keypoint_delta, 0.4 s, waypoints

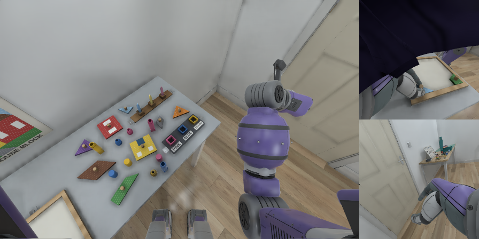R 382 401 329, 38 64 66, 87 0 -50, 26, tips 15 18 124, 15 75 126, 6 44 75, -10 40 66. L -517 561 -92, 43 77 -47, -73 -1 -68, 3, tips 15 -34 125, 16 -60 126, 7 -44 69, -10 -40 61. Base. Head 0 59. Camera 592, 0 86 52, 100 0 0

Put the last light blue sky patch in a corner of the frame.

R500500500504500498496500502t500500500i500500500m499500500r500500500 L500493501490498489511498509t500511500i499489500m500500502r500500502 B500500500
